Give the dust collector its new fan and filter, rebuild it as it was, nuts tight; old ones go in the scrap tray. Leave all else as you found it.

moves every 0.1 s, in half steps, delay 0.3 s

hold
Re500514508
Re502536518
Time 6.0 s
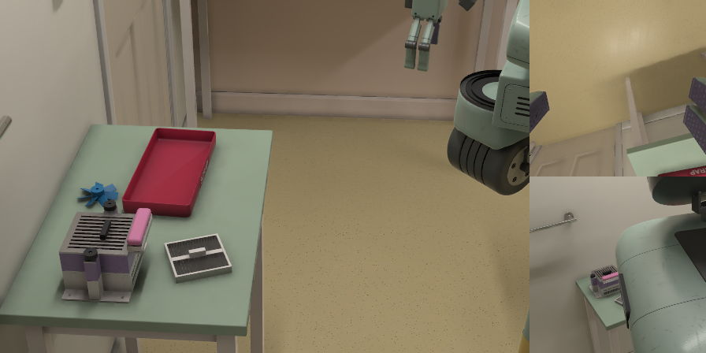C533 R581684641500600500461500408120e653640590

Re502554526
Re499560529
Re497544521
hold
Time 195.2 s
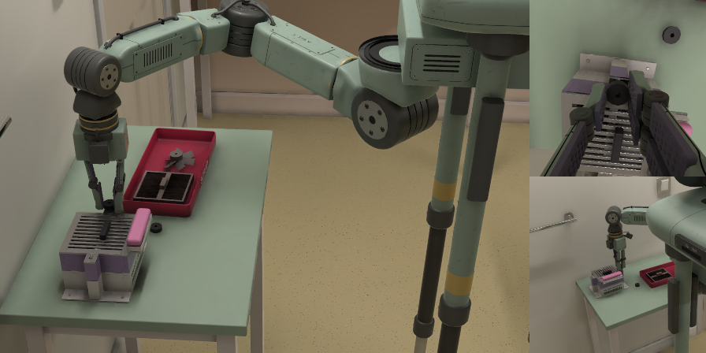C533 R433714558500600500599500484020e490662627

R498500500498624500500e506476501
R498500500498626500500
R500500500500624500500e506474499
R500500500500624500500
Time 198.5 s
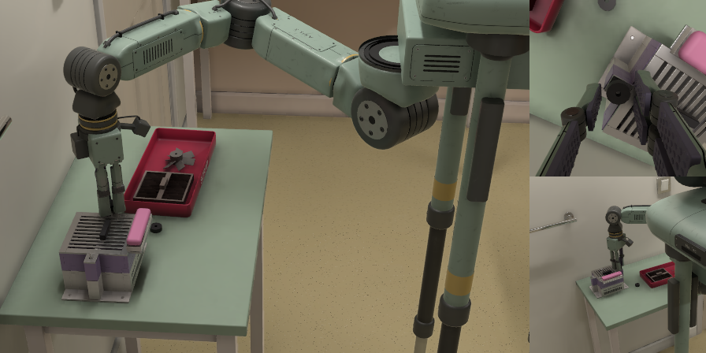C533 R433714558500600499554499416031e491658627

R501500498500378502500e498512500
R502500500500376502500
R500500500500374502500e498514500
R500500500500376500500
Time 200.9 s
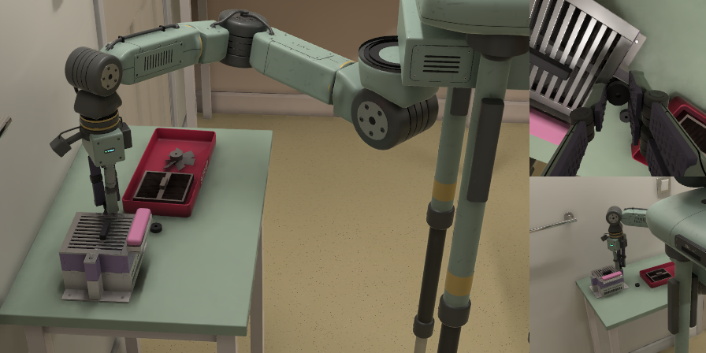C533 R433714558500600499467500594020e490669627

R500500498500624498500
R498500499500622500500e502488501
R498500500500622500500e502484500
R498500500500624500500
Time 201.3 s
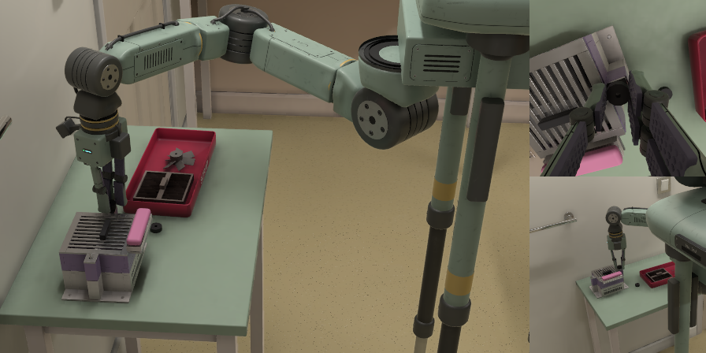C533 R433714558500600500551500586020e490666627

R498500500500624500500e502484500
R498500500500626500500
R498500500500624500500e504482501
R498500500500624500500
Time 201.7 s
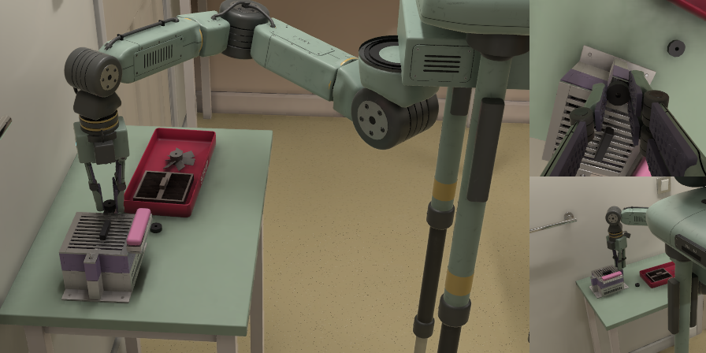C533 R433714558500600500600500506020e490663627

R498500500498622500500e504480499
R498500500498624500500
R498500500498626499500e504478499
R500500500498626499500
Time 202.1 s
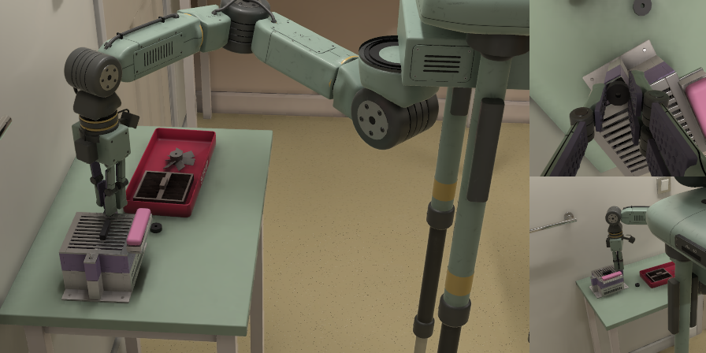C533 R433714558500600500569500427020e491660627

R500500500498622500500e506476499
R500500500498622500500
R500500500498624500500e505474497
R500500500498624500500
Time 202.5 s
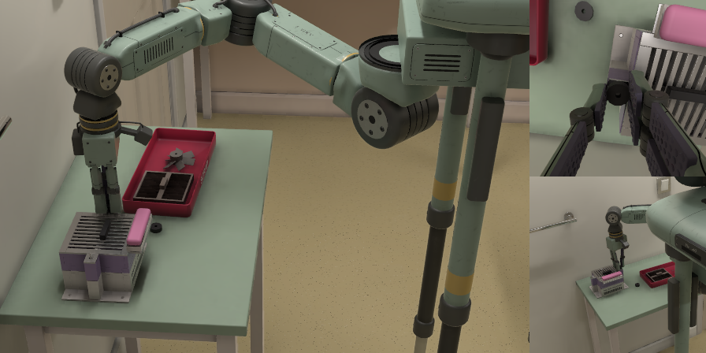C533 R433714558500600500499500400020e492656627

R500500500498622500500e505472495
R500500500498626500500
R500500500498624500500e507470494
R500500500498614500511
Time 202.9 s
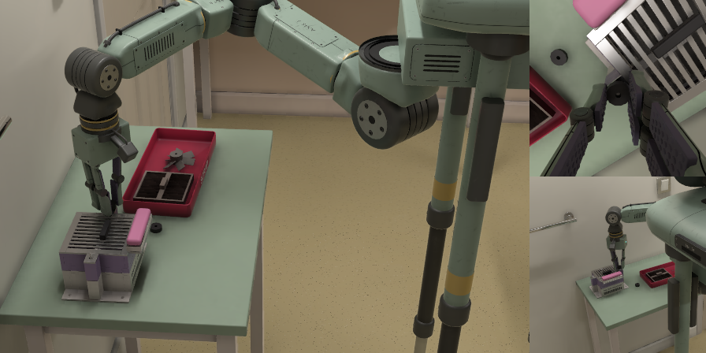C533 R433714558500600500422500437020e492651626

R500500500500580500500
R500500500500546500500
hold
hold
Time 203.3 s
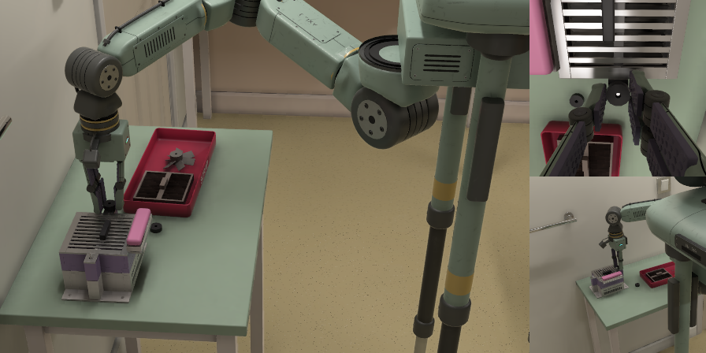C533 R433714558500600500401500515024e494646625

R500500500500500500500
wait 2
R500500500500450500500e499508502
R500500500500402500500
R499500502500378500500e496528507
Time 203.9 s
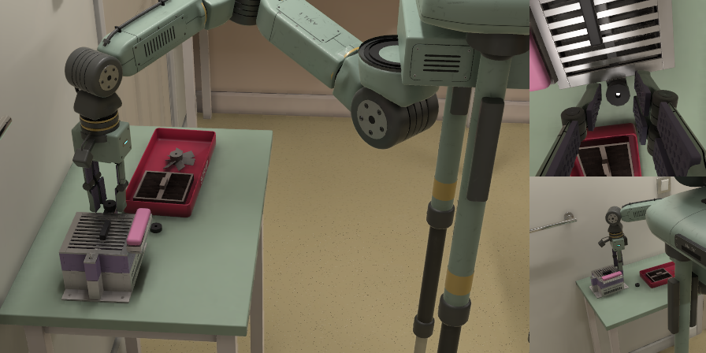C533 R433714558500600500404500527031e494645625

R499500502500378500500
R500500500500378500500e495526505
R500500498500376500500
R500500500500378502500e497522505
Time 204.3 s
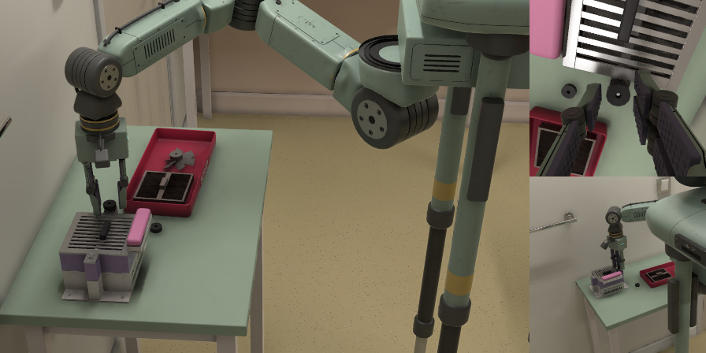C533 R433714558500600500404500473031e493648626

R498500500500378502500
R498500500500376500500e494520499
R500500498500376500500
R500500498500376502500e493518498
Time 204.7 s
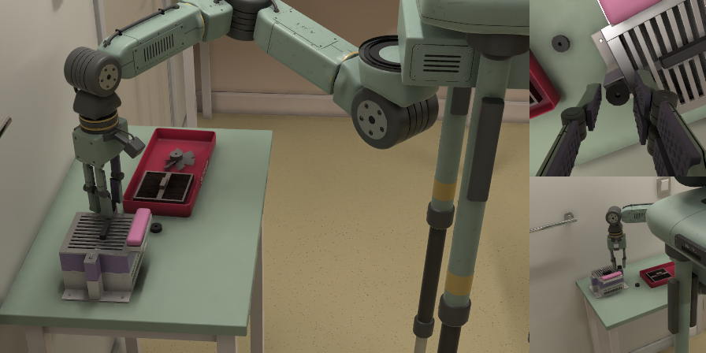C533 R433714558500600499459499409031e492654627

R500500500500378502500
R500500500502376500500e496516499
R500502500502378500500
R500500498500376500500e498512500
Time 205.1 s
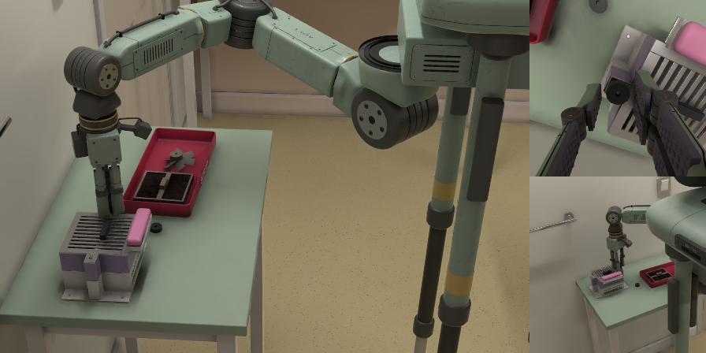C533 R433714558500600499543499410031e491659627

R501500498500376500500
R501500498500378502500e498512500
R501500498500376502500
R500500500500376500500e498510499
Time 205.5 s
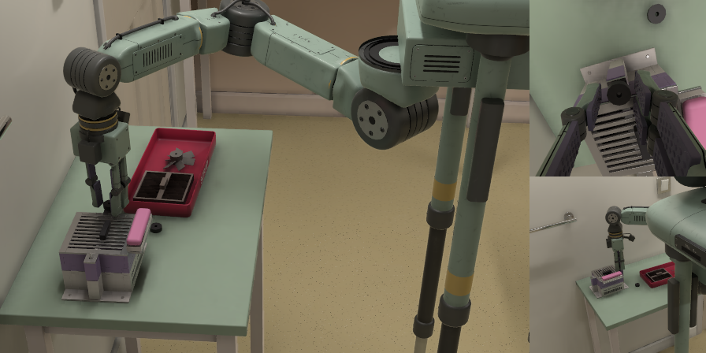C533 R433714558500600500597500476031e490662627

R500502500500378500500
R500500500500376500500e500510502
R502500500500376500500
R502500501500378502500e500510502
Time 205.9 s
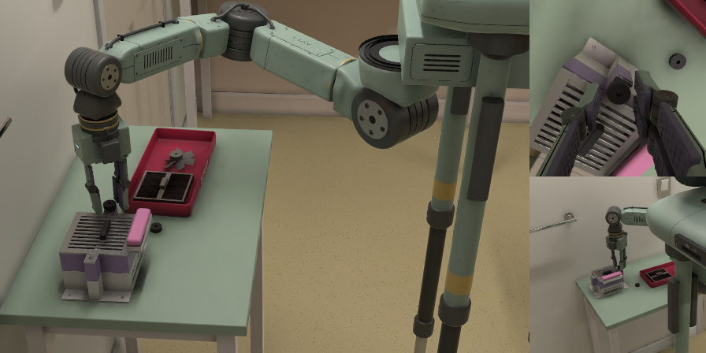C533 R433714558500600500581500559031e490665627

R500500502500376502500
R500500502500378500500e500504500
R500500500500384500469
R500500500500416500500
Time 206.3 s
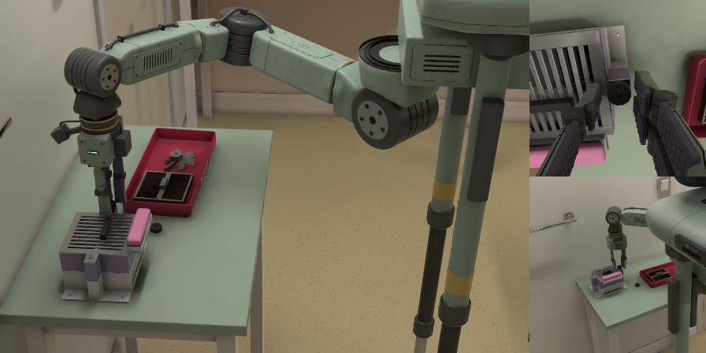C533 R433714558500600500506500600031e490668627

R500500500500456500500
hold
R500500500500496500500
hold
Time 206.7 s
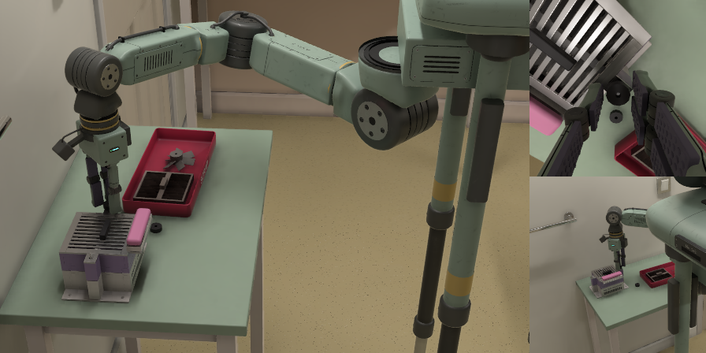C533 R433714558500600499435500576024e489670627

hold
R500500500500550500500e500494500
R500500498500598500500e502486501
R500500498500620500500
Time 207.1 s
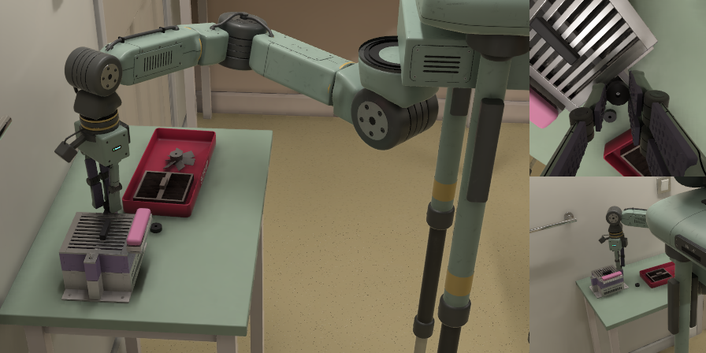C533 R433714558500600499430500571021e489670627

R500500498500622500500e500488498
R500500498500624500500
R500500498500624500500e500486498
R500500498500626498500
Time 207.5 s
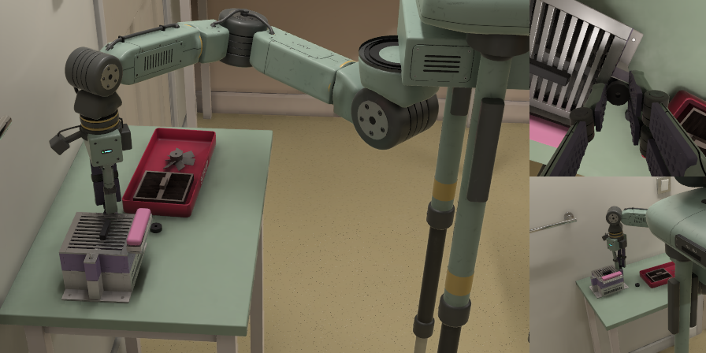C533 R433714558500600500488500599020e490668627

R498500499500622498500e502484500
R498500499500622500500
R498500499500622500500e502484500
R498500500500624500500
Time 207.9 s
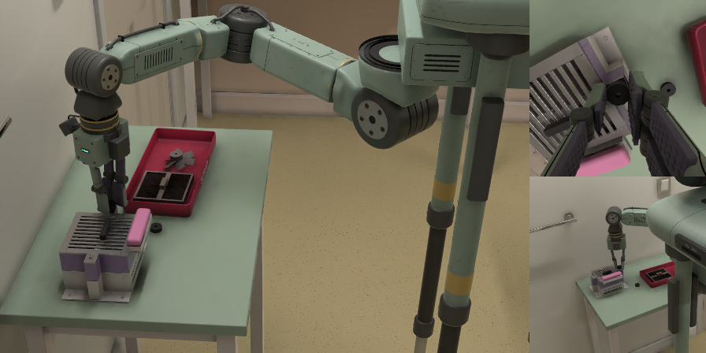C533 R433714558500600500569500573020e490665627

R498500500500624500500e502484500
R498500500500622500500
R498500500500622500500e504482501
R498500500500622500500
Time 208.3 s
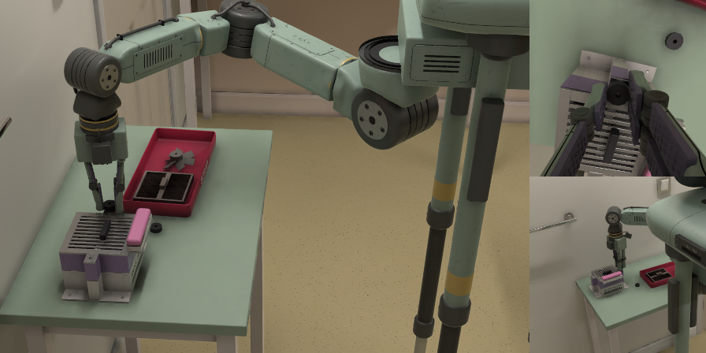C533 R433714558500600500600500494020e490663627

R498500500500624500500e504478499
R498500500498624500500
R498500500498626500500e506476501
R498500500498622500500
